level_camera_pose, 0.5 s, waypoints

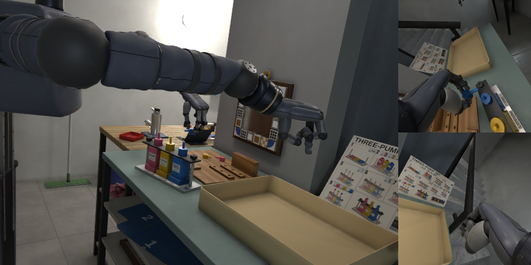R 256 159 666, 43 90 6, 90 -43 10, 0, tips 21 44 80, 18 47 124, 6 44 75, -10 40 66, -22 39 60. L 6 244 1127, 0 100 0, -79 0 61, 17, tips 15 -32 124, 24 -64 125, 6 -63 125, -10 -42 56, -22 -42 51. Base. Camera 456, 3 22 97, 99 -12 0
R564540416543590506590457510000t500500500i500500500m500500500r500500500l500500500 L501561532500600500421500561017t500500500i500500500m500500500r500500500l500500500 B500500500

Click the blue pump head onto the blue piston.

R564540417i500501501l500499500 L495564528500600500420500560002t501487496i499507498m500507497
